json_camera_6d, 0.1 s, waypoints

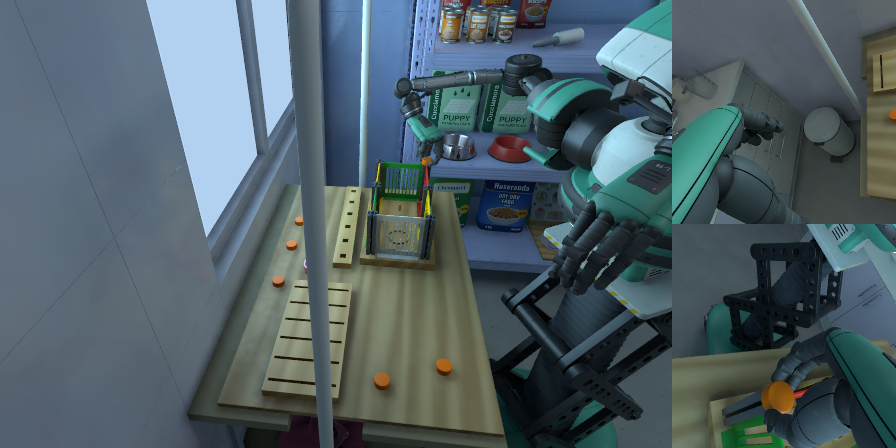R 279 -198 1244, 2 81 59, 66 43 -62, 24, tips 15 28 124, 24 66 125, 6 66 125, -10 42 56, -22 42 51. L 321 42 507, 1 81 59, 90 -27 35, 96, tips 15 12 123, 21 -106 124, 4 -106 125, -13 -107 122, -28 -104 102. Base. Camera 754, -1 -81 -59
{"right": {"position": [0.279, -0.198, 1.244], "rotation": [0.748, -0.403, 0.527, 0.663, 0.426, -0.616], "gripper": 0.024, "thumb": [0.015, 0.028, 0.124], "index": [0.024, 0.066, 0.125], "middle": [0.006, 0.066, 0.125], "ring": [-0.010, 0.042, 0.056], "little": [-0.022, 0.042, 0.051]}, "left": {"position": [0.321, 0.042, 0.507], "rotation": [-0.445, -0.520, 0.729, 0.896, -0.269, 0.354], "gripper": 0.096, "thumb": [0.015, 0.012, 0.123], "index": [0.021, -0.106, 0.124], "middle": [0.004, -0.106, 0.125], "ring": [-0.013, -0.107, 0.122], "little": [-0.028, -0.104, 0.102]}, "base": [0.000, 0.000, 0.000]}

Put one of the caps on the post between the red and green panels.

{"right": {"position": [0.279, -0.198, 1.244], "rotation": [0.754, -0.408, 0.515, 0.656, 0.422, -0.625], "gripper": 0.010, "thumb": [0.016, 0.041, 0.121], "index": [0.023, 0.060, 0.123], "middle": [0.006, 0.059, 0.122], "ring": [-0.011, 0.043, 0.055], "little": [-0.021, 0.041, 0.052]}, "left": {"position": [0.321, 0.042, 0.509], "rotation": [-0.445, -0.520, 0.729, 0.896, -0.269, 0.354], "gripper": 0.096, "thumb": [0.015, 0.012, 0.123], "index": [0.021, -0.106, 0.124], "middle": [0.004, -0.106, 0.125], "ring": [-0.013, -0.107, 0.122], "little": [-0.028, -0.104, 0.102]}, "base": [0.000, -0.001, 0.000]}
